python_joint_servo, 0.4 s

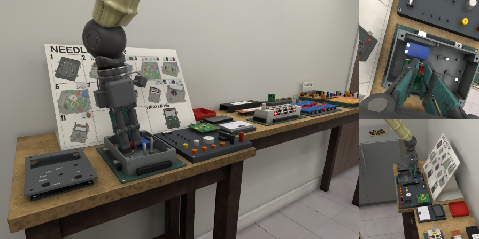R joints 141 -12 8 107 -8 -38 127, 696 -110 29, -5 -17 -98, -95 30 0, 13. Torso joints 537. Camera 268 216 219, 61 -75 -26, -77 -64 2
arm.servo_j([2.453, -0.206, 0.134, 1.863, -0.139, -0.665, 2.225])
arm.gripper.move(0.013)
torso.move(0.537)

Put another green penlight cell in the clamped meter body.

arm.servo_j([2.440, -0.209, 0.131, 1.860, -0.137, -0.655, 2.225])
arm.gripper.move(0.000)
